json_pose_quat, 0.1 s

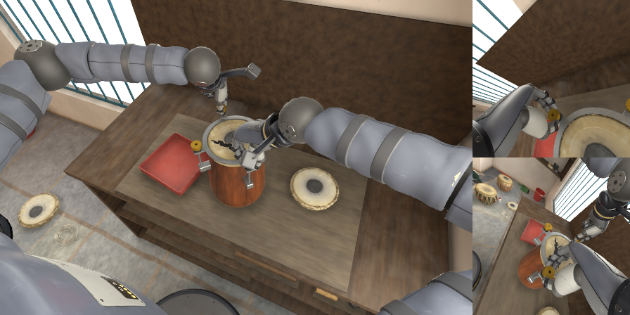R 469 -66 298, 0 -1 -100, 36 93 -1, 20, tips 16 29 124, 23 64 125, 6 64 125, -10 43 56, -22 42 51. L 611 81 299, 0 0 -100, -91 -41 1, 19, tips 14 -29 124, 24 -62 125, 6 -63 125, -10 -42 56, -22 -42 51. Base. Camera 143 -209 789, 53 29 -80, 43 -90 -4
{"right": {"position": [0.469, -0.066, 0.298], "rotation": [0.000, -0.185, -0.983, 0.004], "gripper": 0.020, "thumb": [0.016, 0.029, 0.124], "index": [0.023, 0.064, 0.125], "middle": [0.006, 0.064, 0.125], "ring": [-0.010, 0.043, 0.056], "little": [-0.022, 0.042, 0.051]}, "left": {"position": [0.611, 0.081, 0.299], "rotation": [0.003, 0.841, -0.542, -0.001], "gripper": 0.019, "thumb": [0.014, -0.029, 0.124], "index": [0.024, -0.062, 0.125], "middle": [0.006, -0.063, 0.125], "ring": [-0.010, -0.042, 0.056], "little": [-0.022, -0.042, 0.051]}, "base": [0.000, 0.000, 0.000]}

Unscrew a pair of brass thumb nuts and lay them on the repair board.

{"right": {"position": [0.468, -0.065, 0.300], "rotation": [0.000, -0.022, -1.000, 0.004], "gripper": 0.005, "thumb": [0.015, 0.041, 0.121], "index": [0.023, 0.060, 0.124], "middle": [0.006, 0.058, 0.123], "little": [-0.021, 0.041, 0.051]}, "left": {"position": [0.610, 0.081, 0.300], "rotation": [0.003, 0.917, -0.399, 0.000], "gripper": 0.004, "thumb": [0.016, -0.045, 0.119], "index": [0.022, -0.054, 0.123], "middle": [0.006, -0.055, 0.122], "ring": [-0.010, -0.043, 0.056]}}
